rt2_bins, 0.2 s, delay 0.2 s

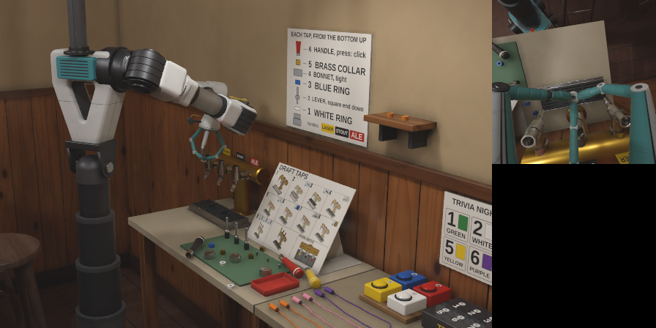R 586 -69 226, -10 16 -98, 95 32 -4, 13, tips 0 -12 167, 12 7 167, -12 7 167. Base. Camera -1596 -1310 882, 87 42 -25, 43 -90 0

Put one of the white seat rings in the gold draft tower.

0 152 138 131 131 129 136 255 128 128 127 129 127 128 128 128 128 128 128 128
